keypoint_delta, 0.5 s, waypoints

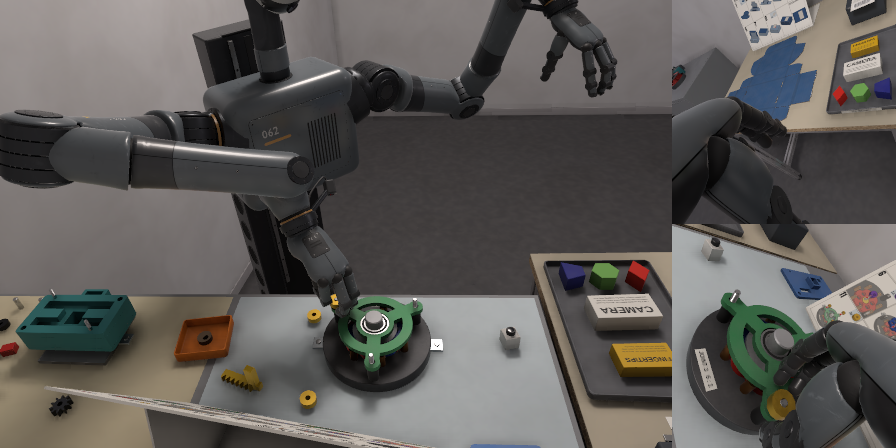R -68 587 591, 0 100 0, 54 0 -84, 36, tips 17 20 123, 26 73 124, 6 73 124, -13 40 66. L 438 383 945, 0 100 0, -53 0 85, 96, tips 17 13 122, 29 -106 123, 6 -107 125, -18 -107 121. Base. Camera 663, -7 58 81, 99 12 0

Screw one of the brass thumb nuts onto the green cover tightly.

R498499498487500478517499522t500499500i500500500m500500500r500500500 L500500500499499501499499501 B500500500
